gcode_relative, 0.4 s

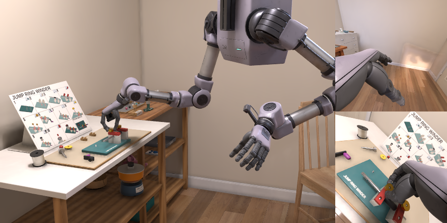R 517 -362 92, 0 1 -100, 89 -45 -1, 17, tips 15 30 124, 22 62 125, 5 61 124, -12 42 57, -28 39 52. L 243 364 164, 72 -6 -69, -24 -95 -18, 96, tips 15 12 123, 26 -105 124, 5 -106 125, -16 -106 122, -40 -102 103. Base. Camera 823 1462 619, -30 -92 -24, -95 31 -2

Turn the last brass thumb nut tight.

T1 G91 G1 X0.2 Y-1.7 Z-0.3 A-0.1 B-0.1 C-48.5 S2.1
